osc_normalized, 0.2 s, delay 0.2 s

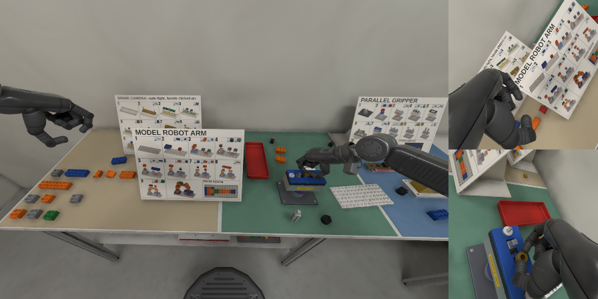R 433 -313 981, -4 3 -100, 72 69 -1, 6, tips 18 32 106, 18 61 108, 6 45 64, -10 43 57, -22 41 52. L 368 362 1214, 0 0 -100, -86 51 0, 15, tips 17 -26 107, 17 -68 108, 6 -43 74, -10 -40 66, -22 -39 59. Base. Head 0 45. Camera 73 0 1470, 71 0 -71, 0 -100 0

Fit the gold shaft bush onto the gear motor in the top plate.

[-0.011, -0.002, -0.007, 0.000, 0.000, 0.000, 1.00, 0.000, 0.000, 0.000, 0.000, 0.000, 0.000, 0.000, 0.000, 0.000, 0.000, 0.000, 0.000, 0.000, 0.000, 0.000, 0.000, 0.000, 0.000, 0.000, 0.000, 0.000, 0.68, 0.000, 0.000, 0.000, 0.000, 0.000, 0.000, 0.000, 0.000, 0.000, 0.000, 0.000, 0.000, 0.000, 0.000, 0.000, 0.000, 0.000, 0.000, 0.000, 0.000]
